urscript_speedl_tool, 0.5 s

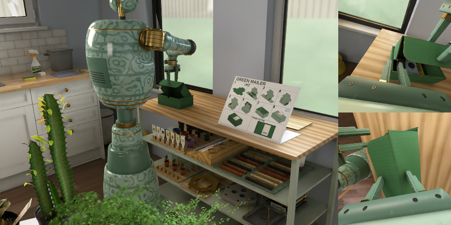R 3 506 2240, -4 100 -5, 70 6 71, 62. L -112 551 2280, 68 45 58, 66 -2 -75, 18. Base. Camera 677, -1 31 95, 100 4 0

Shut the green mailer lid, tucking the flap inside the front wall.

speedl(in_tool([0.000, 0.000, 0.000, 0.00, 0.00, 0.00]), a=5) # right
rq_move(112) # right
speedl(in_tool([0.009, -0.059, 0.020, -0.49, -0.25, 0.31]), a=5) # left
rq_move(255) # left
set_base([0.000, 0.000, 0.000])
